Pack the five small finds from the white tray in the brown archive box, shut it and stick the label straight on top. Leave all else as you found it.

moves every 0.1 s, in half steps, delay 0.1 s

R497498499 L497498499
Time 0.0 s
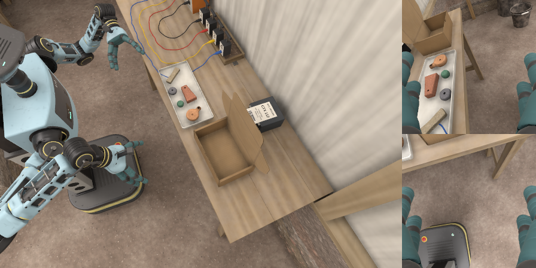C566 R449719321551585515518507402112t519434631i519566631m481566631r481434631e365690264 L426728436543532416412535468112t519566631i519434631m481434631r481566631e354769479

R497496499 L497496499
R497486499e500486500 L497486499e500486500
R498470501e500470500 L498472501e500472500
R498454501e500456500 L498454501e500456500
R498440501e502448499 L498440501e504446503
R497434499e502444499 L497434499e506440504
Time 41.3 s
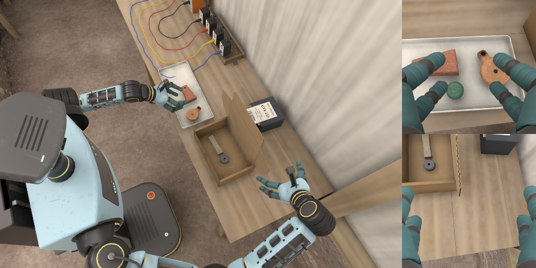C566 R564715307488574566594487531112t519434631i519566631m481566631r481434631e510699230 L478752404574562526534500406049t519533631i519467631m481467631r481533631e363734380

hold
hold
hold
L497500499
hold
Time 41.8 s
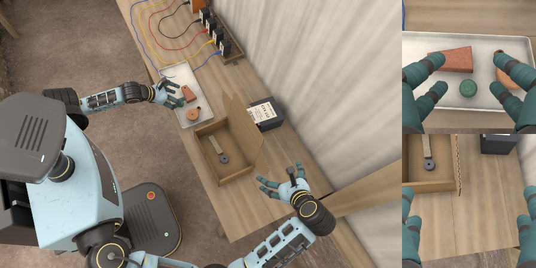C566 R564715307488574566594487531112t519434631i519566631m481566631r481434631e510699230 L476754408572561533542500409049t519533631i519467631m481467631r481533631e363735376

L501510502
L509526504e508502507
L513544507e513506504
L514560506
L509564504
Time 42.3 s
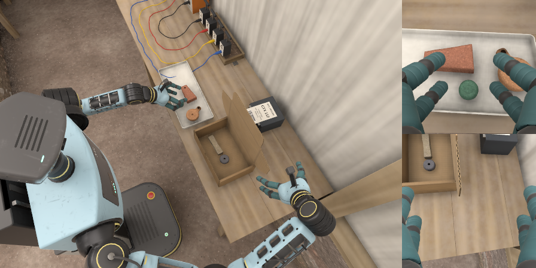C566 R564715307488574566594487531112t519434631i519566631m481566631r481434631e510699230 L478759409572561533542500409049t519533631i519467631m481467631r481533631e364736376

L505558502
L500544500
L500526500498500501500
hold
hold
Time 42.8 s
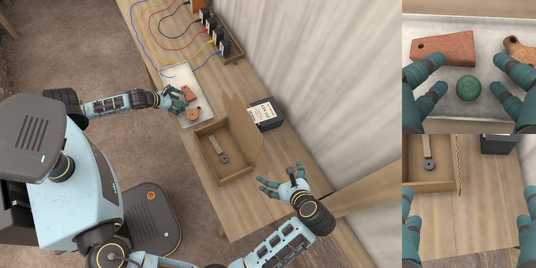C566 R564715307488574566594487531112t519434631i519566631m481566631r481434631e510699230 L479768409572562533542500409049t519533631i519467631m481467631r481533631e365738374

L497500499t500488500i500512500m500512500r500488500
hold
Lt500488500i500512500m500512500r500488500
Lt500498500i500502500m500502500r500498500
Lt500497499i500506498m500506498r500494498
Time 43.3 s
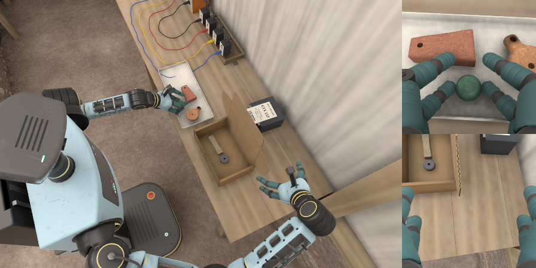C566 R564715307488574566594487531112t519434631i519566631m481566631r481434631e510699230 L479769409571562533542500409026t519521631i519479631m481477631r481522631e365738374

Lt500493497i500512496m500513496r500488496
Lt500488496i500518493m500519493r500481493
hold
Lt500495499
Li500503499
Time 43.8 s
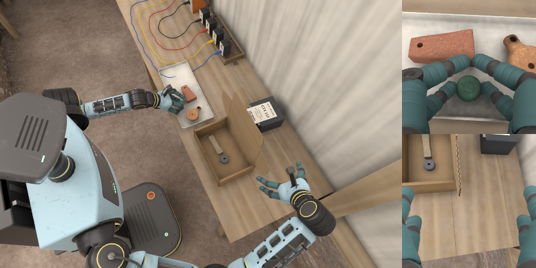C566 R564715307488574566594487531112t519434631i519566631m481566631r481434631e510699230 L479769409571562533542500409000t519510627i519494625m481479630r481521630e365738374

Li500500501
hold
Lt500500499
Li500501499
Li500501499
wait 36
L498496501
L498488501
L498470501
L501452497
L504434491
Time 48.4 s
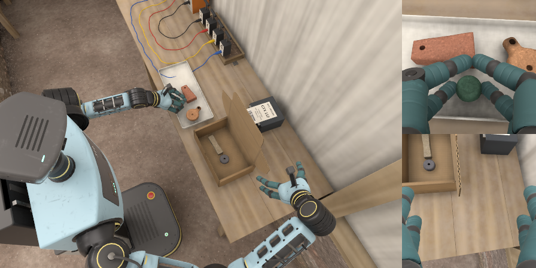C566 R564715307488574566594487531112t519434631i519566631m481566631r481434631e510699230 L479766409571562532542500409000t519510627i519495625m481479630r481521630e365737374

L507432487e514498520
L510440484
L510456484
hold
hold
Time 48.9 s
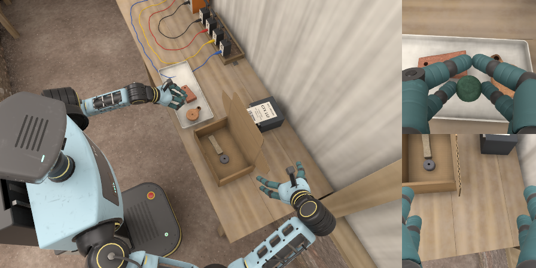C566 R564715307488574566594487531112t519434631i519566631m481566631r481434631e510699230 L481755407571562533542500409000t519510627i519495625m481479630r481521630e368737377

hold
hold
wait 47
L515488486499508503500
L531476469499516507500
L556462447497528513500
